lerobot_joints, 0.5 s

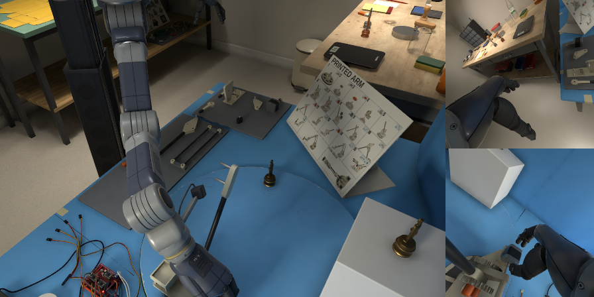R joints 83 55 -4 41 30 -70 -45, 264 -790 148, 1 2 -100, 79 -61 0, 47, tips 15 16 124, 24 77 126, 6 77 125, -10 40 65, -22 39 59. L joints -4 91 100 127 -53 -102 -122, 316 392 252, 0 0 -100, -100 0 0, 96, tips 15 12 123, 21 -106 124, 4 -106 125, -13 -107 122, -28 -104 102. Torso joints 622. Base. Camera 260 -1132 816, 6 76 -65, 100 -8 -1
{"right_j1.pos": 82.7, "right_j2.pos": 55.2, "right_j3.pos": -4.0, "right_j4.pos": 41.1, "right_j5.pos": 29.6, "right_j6.pos": -69.8, "right_j7.pos": -45.4, "right_grip.pos": 49, "right_thumb_x.pos": 15.2, "right_thumb_y.pos": 15.6, "right_thumb_z.pos": 124.3, "right_index_x.pos": 23.9, "right_index_y.pos": 77.2, "right_index_z.pos": 125.6, "right_middle_x.pos": 6.3, "right_middle_y.pos": 77.4, "right_middle_z.pos": 125.0, "right_ring_x.pos": -10.0, "right_ring_y.pos": 40.5, "right_ring_z.pos": 65.3, "right_little_x.pos": -21.6, "right_little_y.pos": 39.4, "right_little_z.pos": 59.2, "left_j1.pos": -4.2, "left_j2.pos": 90.9, "left_j3.pos": 99.8, "left_j4.pos": 126.6, "left_j5.pos": -53.5, "left_j6.pos": -101.9, "left_j7.pos": -121.8, "left_grip.pos": 100, "left_thumb_x.pos": 15.0, "left_thumb_y.pos": 12.0, "left_thumb_z.pos": 123.1, "left_index_x.pos": 21.1, "left_index_y.pos": -105.7, "left_index_z.pos": 124.2, "left_middle_x.pos": 4.0, "left_middle_y.pos": -106.2, "left_middle_z.pos": 125.3, "left_ring_x.pos": -12.6, "left_ring_y.pos": -106.9, "left_ring_z.pos": 121.5, "left_little_x.pos": -28.1, "left_little_y.pos": -104.4, "left_little_z.pos": 102.2, "t1.pos": 622.4, "forward.pos": 0.0, "left.pos": 0.0, "turn_left.pos": 0.0}

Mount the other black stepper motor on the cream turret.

{"right_j1.pos": 82.8, "right_j2.pos": 56.2, "right_j3.pos": -3.9, "right_j4.pos": 44.0, "right_j5.pos": 29.2, "right_j6.pos": -73.0, "right_j7.pos": -43.7, "right_grip.pos": 49, "right_thumb_x.pos": 15.4, "right_thumb_y.pos": 15.1, "right_thumb_z.pos": 124.3, "right_index_x.pos": 24.0, "right_index_y.pos": 77.6, "right_index_z.pos": 124.9, "right_middle_x.pos": 6.5, "right_middle_y.pos": 77.1, "right_middle_z.pos": 124.8, "right_ring_x.pos": -10.1, "right_ring_y.pos": 40.2, "right_ring_z.pos": 65.0, "right_little_x.pos": -21.4, "right_little_y.pos": 39.4, "right_little_z.pos": 58.5, "left_j1.pos": -4.2, "left_j2.pos": 90.9, "left_j3.pos": 99.8, "left_j4.pos": 126.6, "left_j5.pos": -53.5, "left_j6.pos": -101.9, "left_j7.pos": -121.8, "left_grip.pos": 100, "left_thumb_x.pos": 15.0, "left_thumb_y.pos": 12.0, "left_thumb_z.pos": 123.1, "left_index_x.pos": 21.1, "left_index_y.pos": -105.6, "left_index_z.pos": 124.2, "left_middle_x.pos": 4.0, "left_middle_y.pos": -106.2, "left_middle_z.pos": 125.3, "left_ring_x.pos": -12.6, "left_ring_y.pos": -106.9, "left_ring_z.pos": 121.5, "left_little_x.pos": -28.2, "left_little_y.pos": -104.4, "left_little_z.pos": 102.2, "t1.pos": 622.3, "forward.pos": -0.1, "left.pos": -0.2, "turn_left.pos": 0.0}
